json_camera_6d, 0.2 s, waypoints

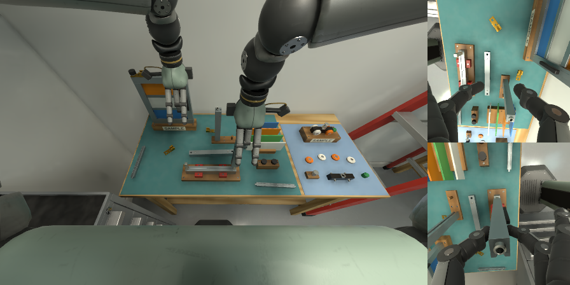R 89 -14 449, 0 59 81, 2 81 -59, 17, tips 0 -18 144, 23 85 142, 0 17 146, -23 85 142. L -118 -144 526, 0 57 82, -1 -82 57, 44, tips 0 32 145, 23 -102 129, 0 -30 147, -23 -102 129. Base. Head 0 55. Camera 647, 0 -57 -82
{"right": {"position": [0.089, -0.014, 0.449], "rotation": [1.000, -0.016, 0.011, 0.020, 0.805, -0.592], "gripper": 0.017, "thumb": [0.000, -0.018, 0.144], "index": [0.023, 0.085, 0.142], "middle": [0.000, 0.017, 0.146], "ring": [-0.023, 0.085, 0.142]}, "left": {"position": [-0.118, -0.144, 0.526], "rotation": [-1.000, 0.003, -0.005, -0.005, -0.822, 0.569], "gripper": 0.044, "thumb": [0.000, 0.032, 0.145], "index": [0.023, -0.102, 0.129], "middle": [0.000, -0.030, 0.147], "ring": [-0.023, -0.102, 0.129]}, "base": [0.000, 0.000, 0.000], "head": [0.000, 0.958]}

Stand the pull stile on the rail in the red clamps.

{"right": {"position": [0.089, -0.014, 0.448], "rotation": [1.000, -0.016, 0.011, 0.020, 0.805, -0.593], "gripper": 0.002, "thumb": [0.000, 0.011, 0.129], "index": [0.023, 0.085, 0.142], "middle": [0.000, -0.025, 0.119], "ring": [-0.023, 0.085, 0.142]}, "left": {"position": [-0.062, -0.163, 0.532], "rotation": [-1.000, 0.004, -0.001, -0.004, -0.825, 0.566], "gripper": 0.044, "thumb": [0.000, 0.032, 0.145], "index": [0.023, -0.102, 0.129], "middle": [0.000, -0.030, 0.147], "ring": [-0.023, -0.102, 0.129]}, "base": [0.000, 0.000, 0.000], "head": [0.000, 0.957]}
